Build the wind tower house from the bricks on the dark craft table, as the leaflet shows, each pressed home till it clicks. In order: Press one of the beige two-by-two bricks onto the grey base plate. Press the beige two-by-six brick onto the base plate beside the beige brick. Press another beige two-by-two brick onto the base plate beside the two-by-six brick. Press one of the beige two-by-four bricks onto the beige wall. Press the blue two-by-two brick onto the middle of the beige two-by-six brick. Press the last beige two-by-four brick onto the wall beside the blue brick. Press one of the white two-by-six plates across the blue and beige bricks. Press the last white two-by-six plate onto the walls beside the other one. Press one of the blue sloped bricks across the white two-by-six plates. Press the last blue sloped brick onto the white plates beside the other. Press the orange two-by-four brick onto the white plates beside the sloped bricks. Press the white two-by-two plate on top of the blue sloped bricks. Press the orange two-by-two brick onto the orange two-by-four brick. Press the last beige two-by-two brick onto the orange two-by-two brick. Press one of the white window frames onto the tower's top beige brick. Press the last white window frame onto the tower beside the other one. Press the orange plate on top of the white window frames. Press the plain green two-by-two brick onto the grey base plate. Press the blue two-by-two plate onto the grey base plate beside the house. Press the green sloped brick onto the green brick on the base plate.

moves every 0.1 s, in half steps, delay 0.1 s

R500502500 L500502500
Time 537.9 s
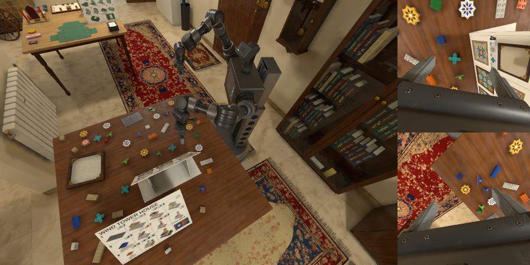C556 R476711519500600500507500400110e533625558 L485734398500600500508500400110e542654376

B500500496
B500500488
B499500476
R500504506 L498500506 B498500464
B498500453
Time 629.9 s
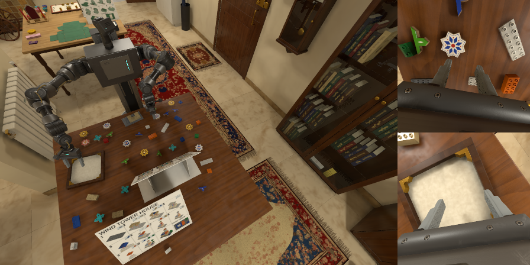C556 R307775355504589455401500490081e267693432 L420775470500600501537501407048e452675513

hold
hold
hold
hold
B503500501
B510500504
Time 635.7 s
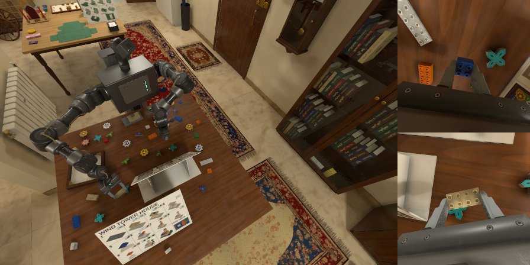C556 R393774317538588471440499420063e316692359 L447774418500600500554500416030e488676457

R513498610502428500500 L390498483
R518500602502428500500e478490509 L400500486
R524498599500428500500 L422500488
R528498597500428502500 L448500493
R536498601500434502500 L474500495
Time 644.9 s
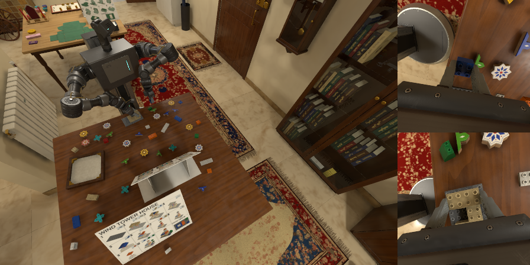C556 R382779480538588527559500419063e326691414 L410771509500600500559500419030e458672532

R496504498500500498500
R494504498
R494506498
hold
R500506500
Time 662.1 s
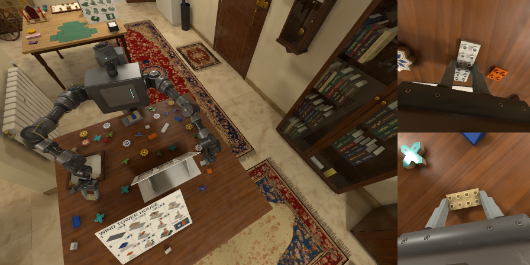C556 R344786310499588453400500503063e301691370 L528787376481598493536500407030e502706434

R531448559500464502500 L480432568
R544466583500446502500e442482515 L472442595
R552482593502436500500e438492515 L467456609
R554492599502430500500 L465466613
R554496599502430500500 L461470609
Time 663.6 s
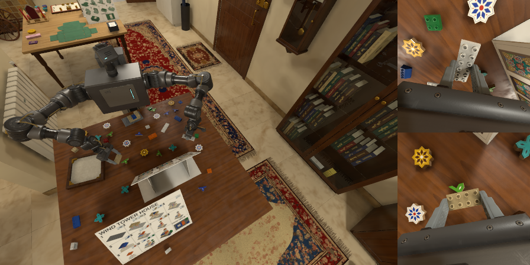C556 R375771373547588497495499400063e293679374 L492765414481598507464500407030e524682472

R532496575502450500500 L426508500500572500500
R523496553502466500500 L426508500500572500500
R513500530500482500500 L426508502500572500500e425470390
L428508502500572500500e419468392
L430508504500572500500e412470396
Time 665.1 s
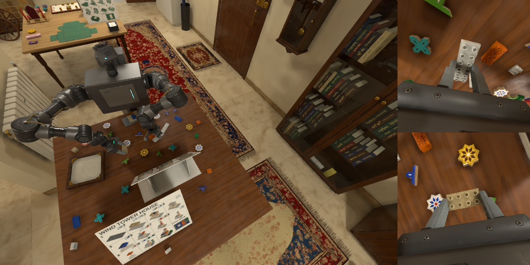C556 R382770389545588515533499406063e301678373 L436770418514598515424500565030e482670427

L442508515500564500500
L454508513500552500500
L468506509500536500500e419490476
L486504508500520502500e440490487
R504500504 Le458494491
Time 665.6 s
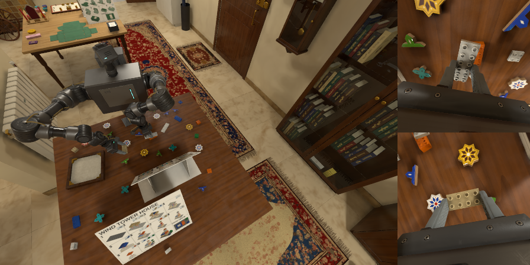C556 R382770389545588515533499406063e301678373 L423771420520598507464500593030e465669420

hold
hold
hold
hold
hold
R506498506 L504504504
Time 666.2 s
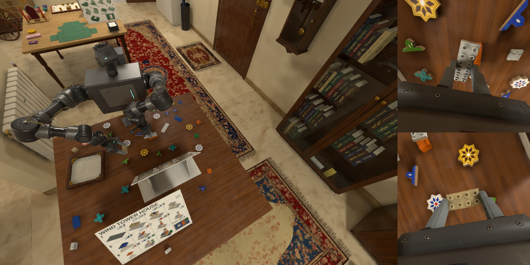C556 R382770389545588515533499406063e301678373 L422771421519598507467500594030e464668420

L506504506
R506498506
L504502504
L502502504500500498500
hold
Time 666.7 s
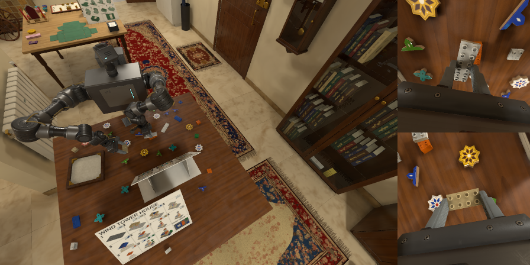C556 R382770390545588515533499406063e302678373 L423771421519598507467500594030e464668420

hold
B500500507
B500500521
B500500537
B500500551
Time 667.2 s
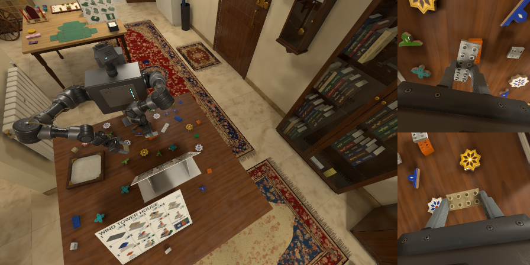C556 R386770390544588517537499407063e305678372 L425771423520598508463500593030e466668422

R508502504500498502500 L508504504 B500500562
B500500568
B500500568
B499500565
B499500560
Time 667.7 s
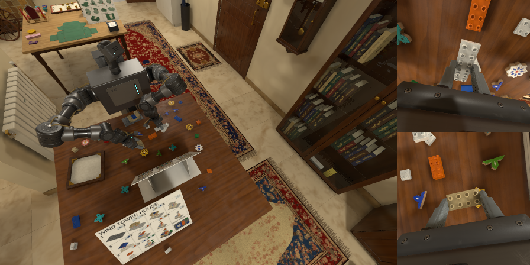C556 R411767401538589525558498418063e335679360 L442769442517598511443501582030e481669445

B501500544
B501500526
R484498498 L484496496 B499500510
R480494504500502496500 B492500499
B481500495
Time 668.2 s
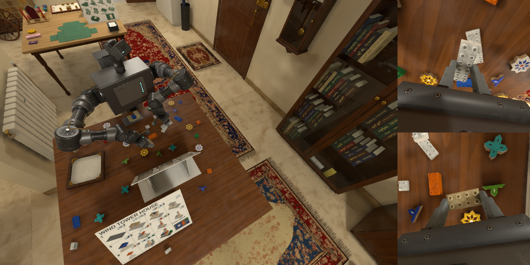C556 R423770404535589531567500426063e351680355 L449771448516598514434500575030e484669459

R502502500 B470500494
B460500494
L500500508498500500500 B451501492
B442501489
B437501489
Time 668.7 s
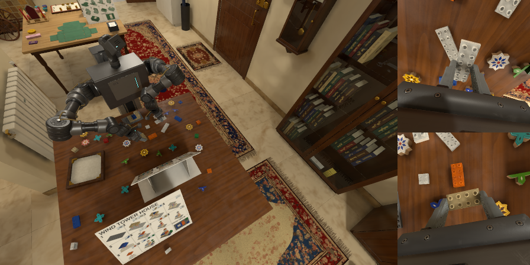C556 R407769418536588530564500423063e335681369 L434771461516598513436500577030e471669469

B435501489
B435501489
B436500490
B440500490
B446500489
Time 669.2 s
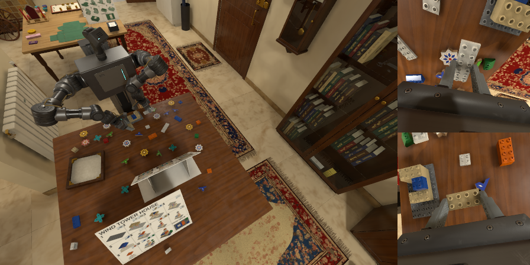C556 R380770442539587529560500420063e312679399 L409771484518598513439501580030e452669494

R510502504 L512504504 B454500490
B465500492
B476500493
B489500496
hold
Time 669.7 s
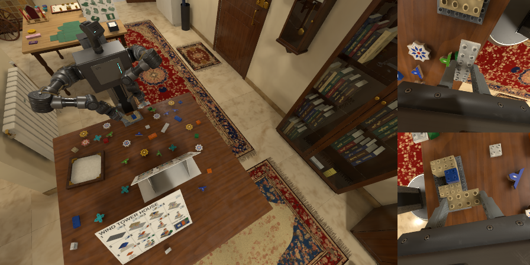C556 R367769458539588527558499419063e296679418 L397770499518598512442501581030e439669509

hold
hold
hold
hold
hold
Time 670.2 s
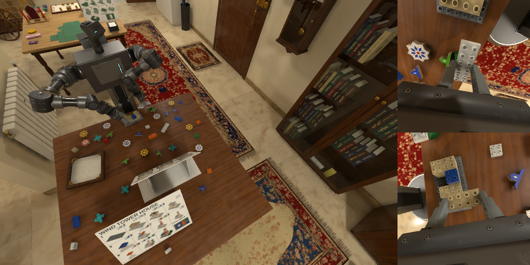C556 R367769458539588527558500419063e296679419 L397771499517598512442500581030e439669510

hold
hold
hold
hold
R502502504 L502472504
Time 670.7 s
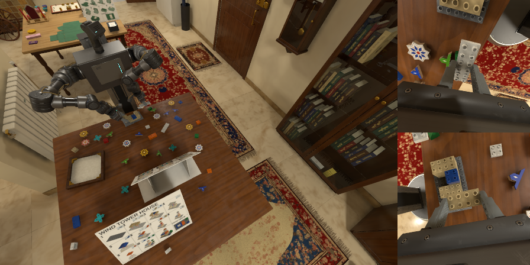C556 R368769458539588527558500419063e296679419 L398771499517598512442500581030e439669510

L504440502
R502500502 L506410500
R502500504 L506398500
R504504518 L506394500502498500500
R503510534 L506400500e455420533
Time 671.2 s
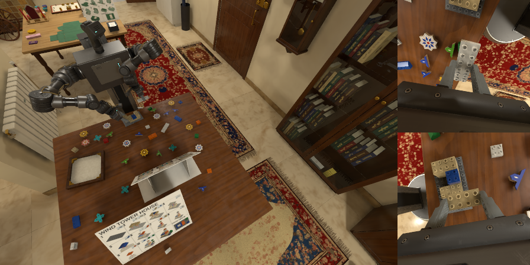C556 R368769459539588527558500419063e296679419 L398752499517598511442501581030e440657518

R505514546500498500500 L506424500e452436519
R505514550 L506448500e454454505
R505512544 L504474500500500500500e456474489
R503510530 Le458486479
R502506516
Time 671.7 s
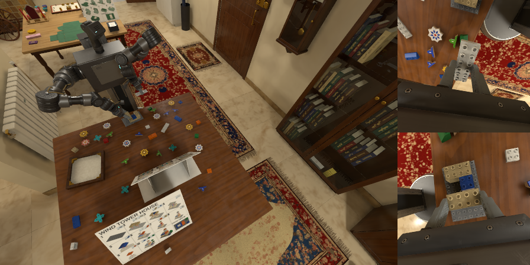C556 R368772469539588528559500419063e302680420 L398737499517598512441500581030e439645528

R502502506 L504502500
hold
hold
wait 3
R502502498 L506502500
hold
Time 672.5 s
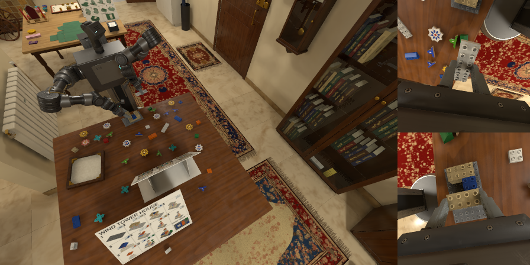C556 R368772470539588528559500419063e304681420 L398737499517598512441500581030e439645528

R504502498
hold
R502502500
hold
R502510500500500502500
R502524502
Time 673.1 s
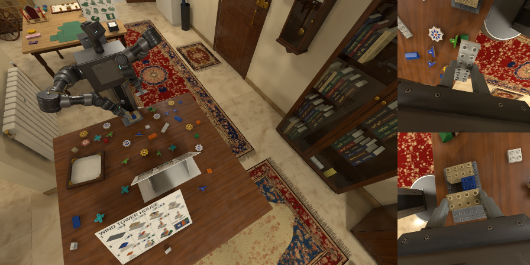C556 R368772470539588528559500419063e303681420 L399737499517598512441500581030e439645529

R502534502500498502500
R502534500
R502524500
hold
hold
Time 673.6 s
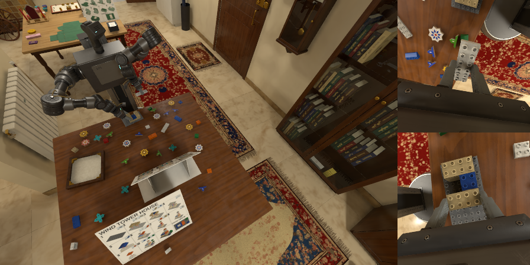C556 R368779470537588528559500420063e305686419 L399737499517598512441500581030e439645528

hold
R504502500
R506504502500502500500
R506506502
hold
R502504500
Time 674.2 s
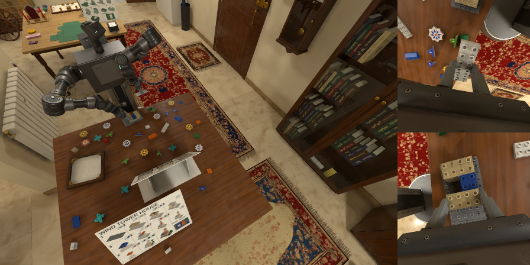C556 R369779470538588528559500419063e306687419 L399737499517598512441500581030e439645528

R502506500
R502512500
R502518500
R502524500
R502530500
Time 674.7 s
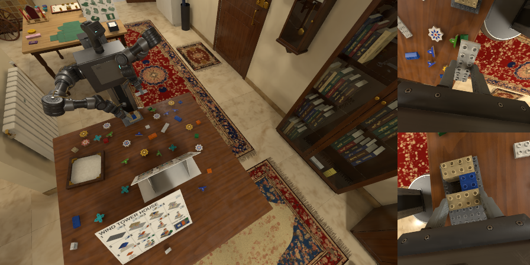C556 R369780470539588528559500419063e305688419 L399737499517598512441500581030e439645528

R502528500
hold
hold
hold
R502516500
R502506500498500504510e460498489
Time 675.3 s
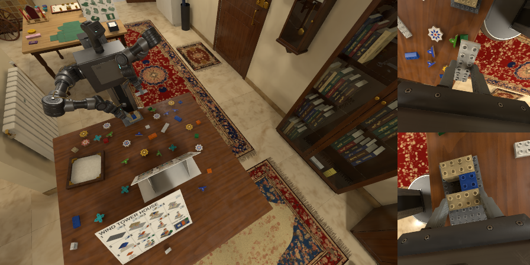C556 R369780470539588528559500419063e305689419 L399737499517598512441500581030e439645528

R502504500e462496491
Re462498491
hold
R502500502
hold
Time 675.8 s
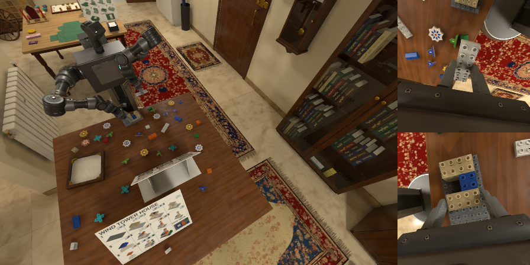C556 R369781470538588528559500419073e306688419 L399737499517598512441500581030e439645529

R502496502
R502470500
R498446494500504500508
R481448474506524502500
R461468453512546506500 L500506498
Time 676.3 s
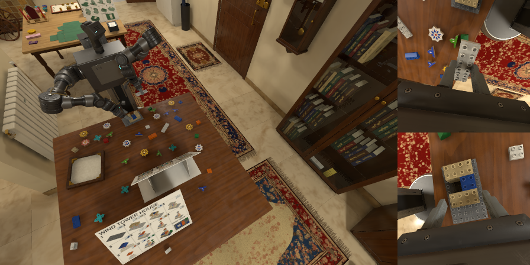C556 R368775470538588527558500419073e304683420 L399737499517598512441500581030e439645528

R447486437514562506500e354498481 L490522486
R440496429516568508500e348504486 L481542472
R438502425516570508500e346512492 L471562459
R438502425516570508500e346518498 L463572451
R436502426516570508500e352516507 L459580447
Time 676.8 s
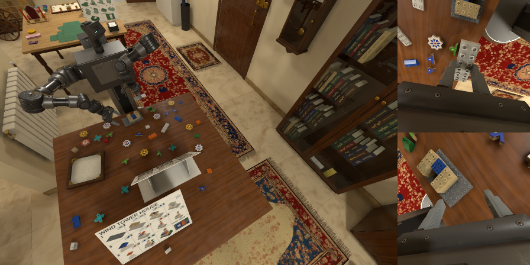C556 R354770452545588515505514401081e282679418 L394746493517598513441500581030e435649521

R438502427516570508500e354528511 L459580445
R438502427516570508500e360538517 L459580445
R438502427516570508500 L459578445
R436502426516570508500 L461574449
R436502426514570508500 L467568455
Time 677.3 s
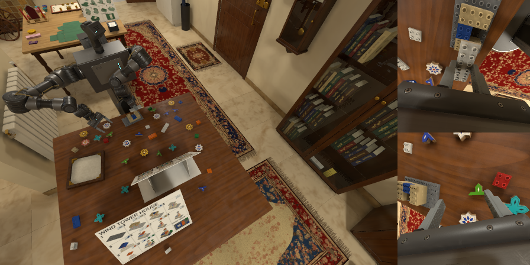C556 R337770434544590501447526419081e259682419 L383765479517598513441500581030e423664503

R434502426516570510500e393536530 L475554465
R434502428516570510500 L485536478
R434502428516570508500 L492518490
R436500428514570508500
R434500428516570508500
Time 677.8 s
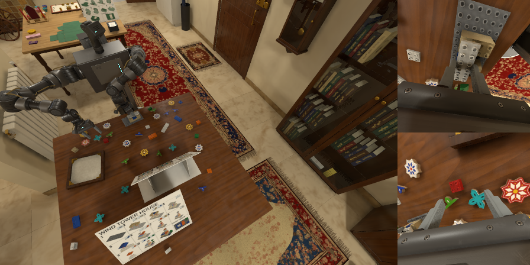C556 R320771415535593489410530469081e244685424 L378774472517598512441500581030e414673496

R434502430516570508500
R434502430516570508500e455514521
R434502430516570510500e464508517
R436500432516568510500
R436500432516570508500
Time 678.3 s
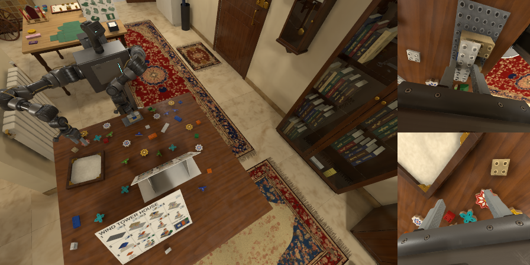C556 R304771398521597486406524524081e237685427 L378774472517598512441500581030e414673496

R436500432514570508500
R434502432514570508500
R434500434516570508500
R436500434516568508500e520506488
R441500441514564508500
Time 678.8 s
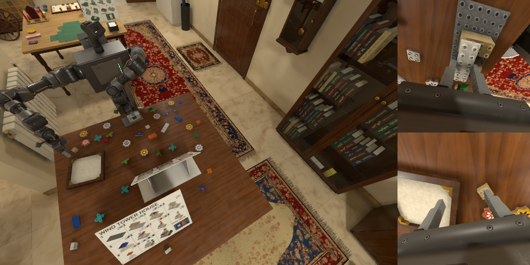C556 R284771379507600492442510581081e239686426 L378774472517598512441500581030e414673496

R451500449512556508500
R463500463510542506500e534506485
R477502475506528504500
R490500490502514502500
hold
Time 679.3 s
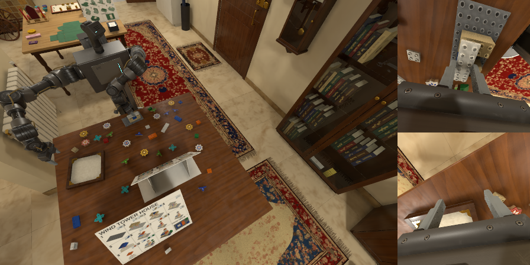C556 R274771368500600500476500597081e247684422 L378774472517598512441500581030e414673496

hold
R504502504
hold
L504506500
L506512498500498502500
L506514500
L504510500
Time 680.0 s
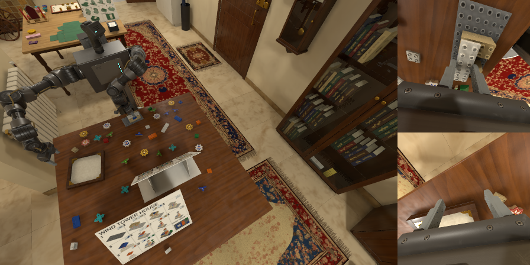C556 R273771368500600500477500597081e248684422 L378775472516598512441500581030e415674496

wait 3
L504502502
hold
hold
L504504504498502498500
hold
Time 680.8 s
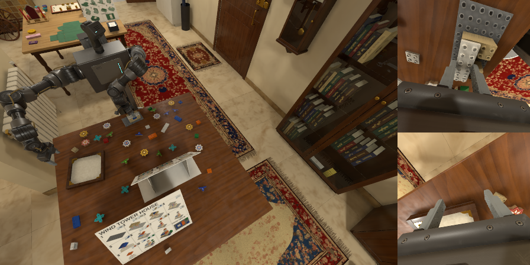C556 R274771368500600500476500597081e248684422 L378776472516598512440500580030e415675496

L504506504
L504506502
L502506502
L502510502
L502516502
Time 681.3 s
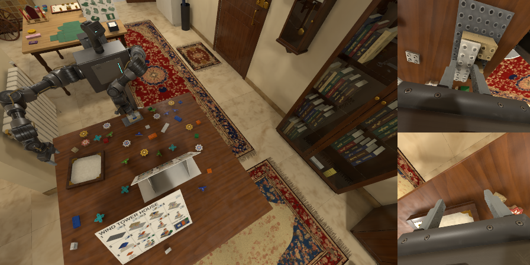C556 R273770368500600500476500597081e248684422 L378777472517598511441501581030e415675495

L502522502
L502528502
L504532502
L504534502
L504534502
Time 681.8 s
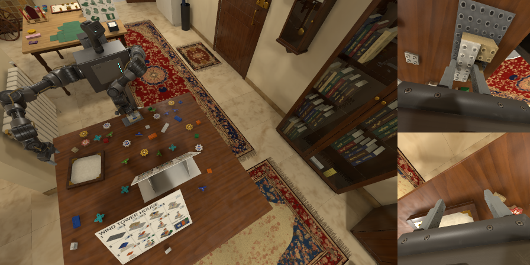C556 R273770368500600500476500597081e248684422 L378778472517598511441501581031e414676495

L504534502
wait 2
L504518502
L504506502500500502510
L504504502
hold
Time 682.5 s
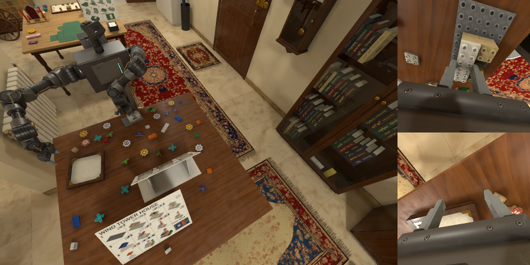C556 R273771368500600500476500597081e248684422 L378778472518598511441501581030e414676495

hold
hold
hold
hold
hold
